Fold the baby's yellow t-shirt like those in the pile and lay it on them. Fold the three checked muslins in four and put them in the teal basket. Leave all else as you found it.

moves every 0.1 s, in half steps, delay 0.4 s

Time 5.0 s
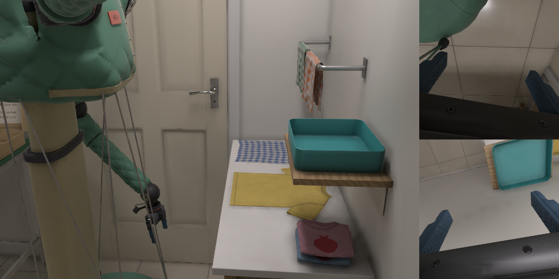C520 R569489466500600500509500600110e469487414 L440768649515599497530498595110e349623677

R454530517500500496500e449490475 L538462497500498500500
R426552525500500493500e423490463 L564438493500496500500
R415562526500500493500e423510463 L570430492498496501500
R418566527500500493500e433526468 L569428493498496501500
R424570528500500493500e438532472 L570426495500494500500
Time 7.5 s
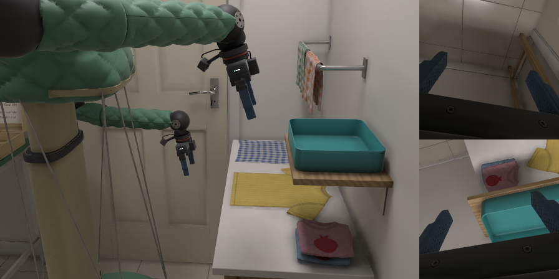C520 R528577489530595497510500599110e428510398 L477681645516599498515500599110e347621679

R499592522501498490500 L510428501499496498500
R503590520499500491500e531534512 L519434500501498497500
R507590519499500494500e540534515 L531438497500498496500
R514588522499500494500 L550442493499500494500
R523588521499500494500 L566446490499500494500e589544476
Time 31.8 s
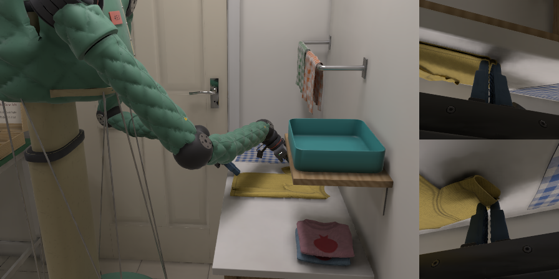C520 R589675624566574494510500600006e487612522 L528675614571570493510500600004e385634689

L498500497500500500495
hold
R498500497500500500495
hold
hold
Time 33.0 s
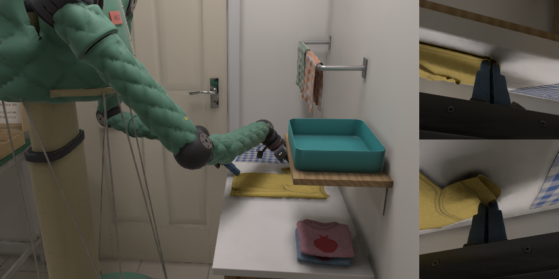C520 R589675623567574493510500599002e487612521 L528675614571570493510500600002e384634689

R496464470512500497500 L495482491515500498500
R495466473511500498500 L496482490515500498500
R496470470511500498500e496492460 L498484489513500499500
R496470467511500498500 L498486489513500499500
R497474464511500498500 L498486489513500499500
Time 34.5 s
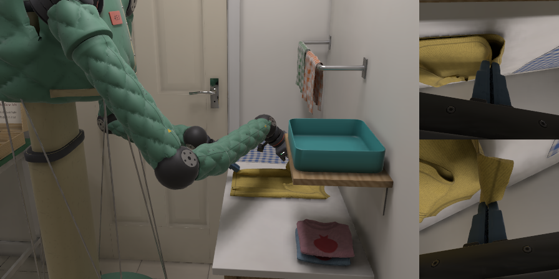C520 R587659599569571514510472595002e478611490 L527668606573567517510466593002e388637677

R494508464511500498500 L496502490512500497500
R495512465512500500500 L496506490513500499500
R494514468512500500500 L496506490513500499500
R494518468511500498500 L497506492513500499500
R495518473512500497500e482498478 L497506492513500499500
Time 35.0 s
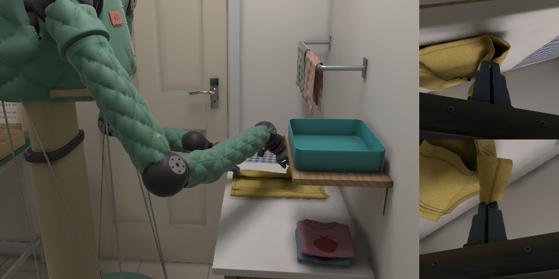C520 R586660589569569521509462592002e471611479 L527668603574563525509454589002e390638672

R496520474512500497500 L497508492513500499500
R495524477511500498500 L499510494513500499500
R496526482511500498500 L498510497513500499500
R497522483511500498500 L499510498513500499500
R496512490 L497504499
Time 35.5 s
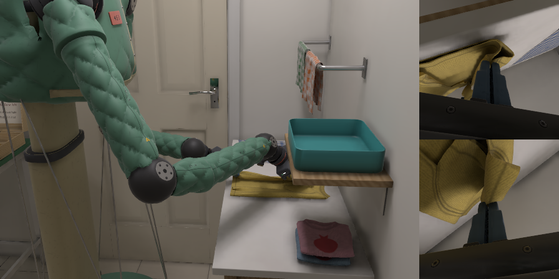C520 R585664580570565528509452587002e465611472 L526670601574558532508444582001e392639669

L497500499
R499498503
hold
hold
hold
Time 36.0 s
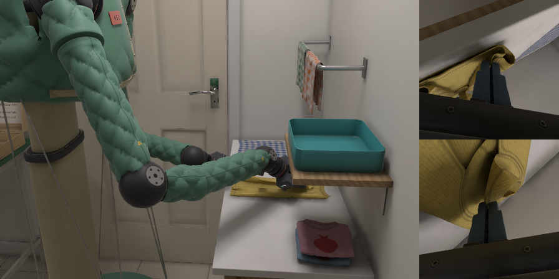C520 R584670576571562533509446584002e459613469 L526673600575554538508436576001e394640666

R499496503 L499498503
R499496506
L499498506
L498498504
hold
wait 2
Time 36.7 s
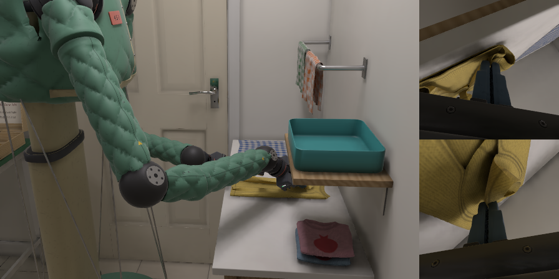C520 R584670576571562533509446584002e460613469 L526673600575555538508436576001e394640666

R498498501
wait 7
R498498497491500501500 L499498494493500500500
R495498491480500503510 L496498486484500501510
R494496494474500504507 L496498490475500501506
R497496499472500503513e532488511 L498496497469500503504
R499496506472500503500 L499494503465500505500
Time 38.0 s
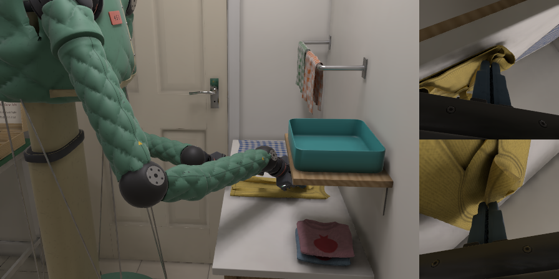C520 R584670576571562533509446584002e460613469 L526673600575555538508436576001e394640666

R498496508472500503513 L500496504464500503511e495496522
R495496508472500503500 L499496506464500503500
R495494508472500501513 L499498506464500503508
R492498510473500502500 L498500504467500504500
R490502511474500504511e530496529 L498500504467500504507
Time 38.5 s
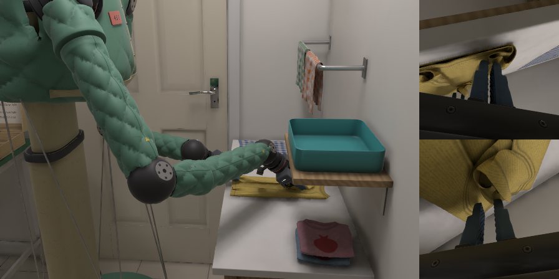C520 R584670575569570519509466593015e465611471 L526673598573563524509455589009e390639667

R491502508476502503500e528496527 L499500503467500504500
R490504504478500502497 L498502501471500502500
R492502498487500501500 L498500497481502500500
R492498491496500500497 L497498492
R494498478 L499496487
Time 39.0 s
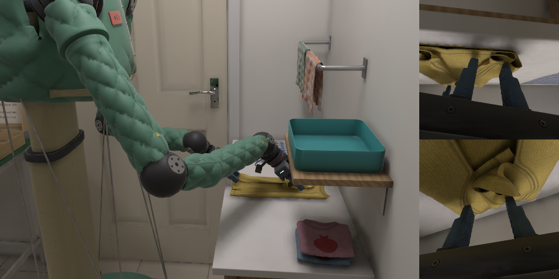C520 R583670577567574501510490599046e472610477 L526673598571570503510486598031e387637674

R494498471500500500497 L496496482500500500497
R494498464 L496498479
R492498460500500500497e492488472 L496498479500500500496
R492498460e492488468 L496498479
R490496461e489490471 L496498482
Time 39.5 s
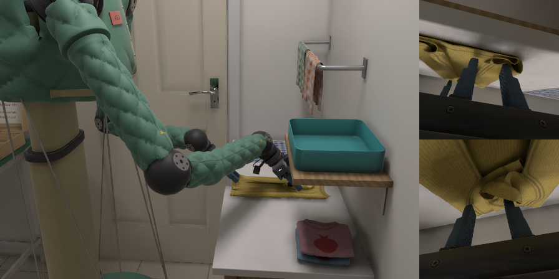C520 R581671575567574493510500600040e473609477 L526673597571570493510500599031e386637676

R489494462e487492471 L495494484
R486488466e487488471 L493486488
R479480466e486488466 L489476490
R472470466e483484461 L483464492
R465464465e478482457 L480456494
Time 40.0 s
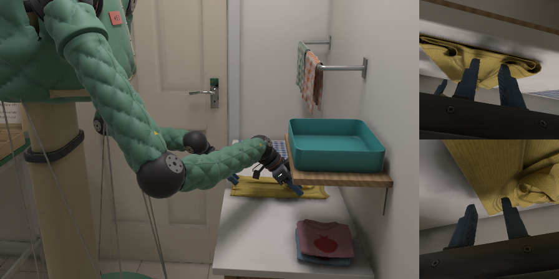C520 R579672565566574493510500600034e470607469 L525673591570571493510500599027e386638671

R466460467e479482459 L481454495e500500496
R477474479e489488474 L487468498e505502497
R491490494 Le508502497
R499496503
hold
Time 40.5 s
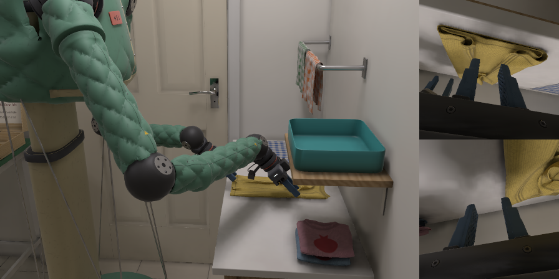C520 R573666556567574493510500600034e464603459 L522666588570571492510500599027e384637669

hold
hold
hold
L498496501
L498496501
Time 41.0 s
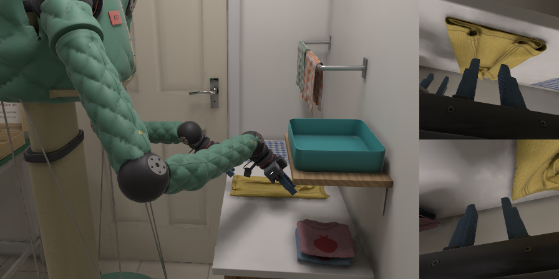C520 R571663553566574493510500600034e463602455 L521663588570571493510500599027e383637670

hold
hold
R510494539500500500505
R520492575500500500511
R524492589e544522571
R522494578500500500506e542514564
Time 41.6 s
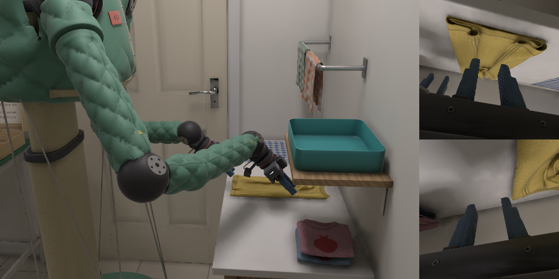C520 R571663553566574493510500600034e463602455 L521663588570571493510500599027e383637669

R520494567e536512558
R520496556e533510553
R521500546e529508548
R523506537e525506544
R518514529e518506536
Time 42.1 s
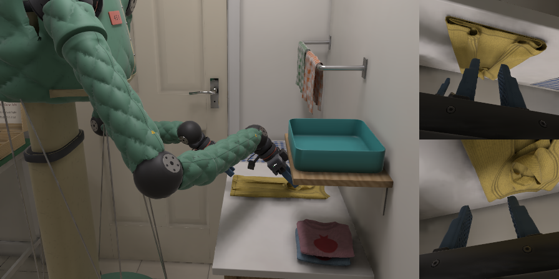C520 R576662568566575493510500600051e470606468 L521663588570571493510500599027e383637669

R514522519500500500503e511506529
R508524509e505506520
R502520503e501506513
R497518499e500504507
R497516499499500498486
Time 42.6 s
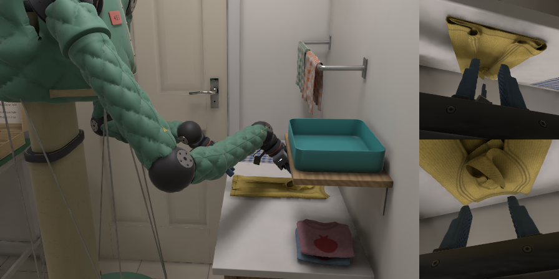C520 R582664580566575494510500600051e476608479 L521663588570571493510500599027e383637669

R498510497
R498502497500500500473
R499498494
R499496494500500500487
R499498494
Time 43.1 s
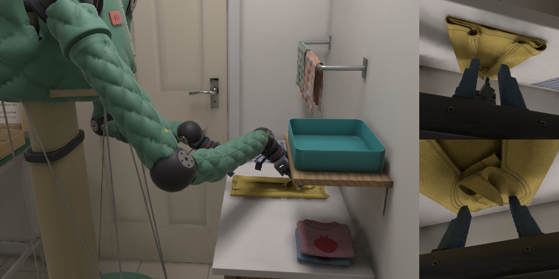C520 R583670581567574493510500600054e476609482 L521663588570571493510500599027e383637669

R499496494500500500493
R497496492500500500493
R496496493500500500495
hold
R498498501
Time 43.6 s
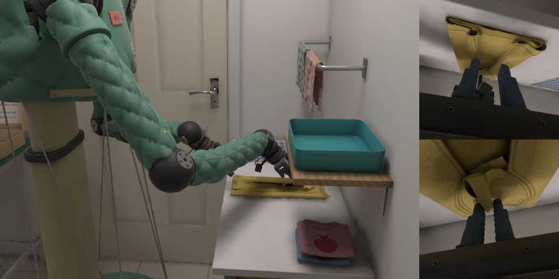C520 R583671579566574493510500600014e476609481 L521663588570571493510500599027e383637669

hold
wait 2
R496498490513500499500
R496500482527500498500
R495500477533500496500e468500459
R497500480533500496500e467500462
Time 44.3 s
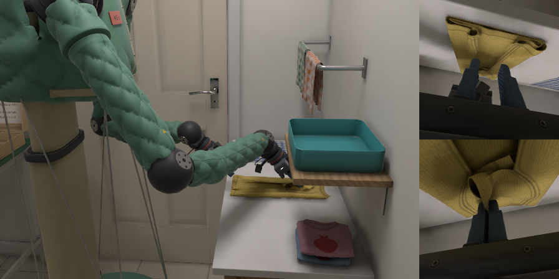C520 R583671578566575493510500600002e475609480 L521663588570571493510500599027e383637669

R498500485535500495500e467502466
R497498488533500496500
R496496493533500496500
R500494496532500494500
R497496499527500495500
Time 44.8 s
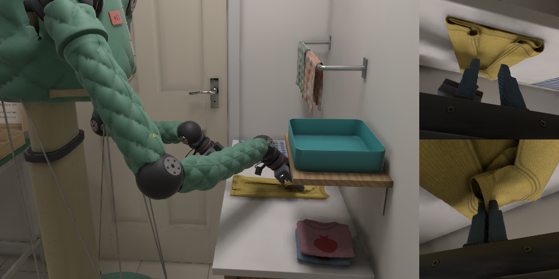C520 R582671574568573509510479597002e468610472 L521662588570571493510500599027e383637669

R499494498517500497510
R497494499496500500508
R498494497478500502514e528486504
R496496498467500504500
R496498493464500503509
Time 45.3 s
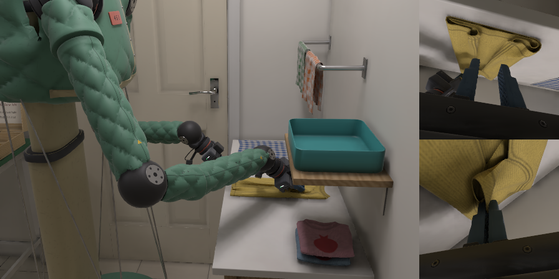C520 R582671571570565528509452587002e459611466 L521663588570571493510500599027e383637669

R496498493464500503500
R495500491464500503503
R495498491467500504500
R494500487472500503500e529488513
R495498480480500503500
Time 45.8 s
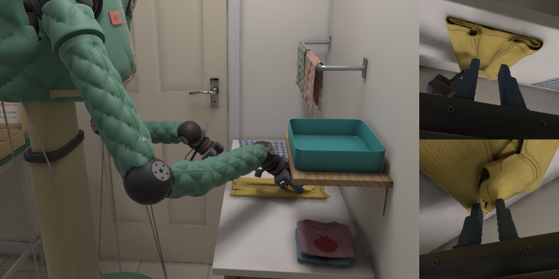C520 R582671570569570517510468594019e464609467 L521663588570571493510500599027e383637669

R493500474489500502500
R492500468492500503500
R490498464493500500503
R484496467496500500500
R476492473497500499507
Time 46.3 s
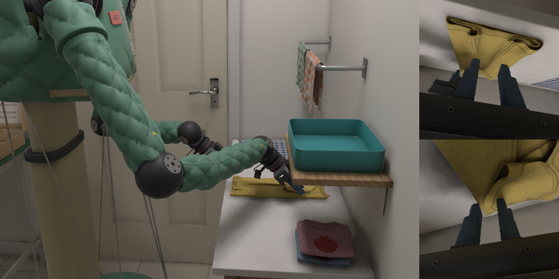C520 R581671566567574498510494599022e469607469 L521663588570571493510500599027e383637669

R462482476e484490470
R446474481498500501504e478488464
R430466482e469490458
R426464487e464492461
R451476493e479496478
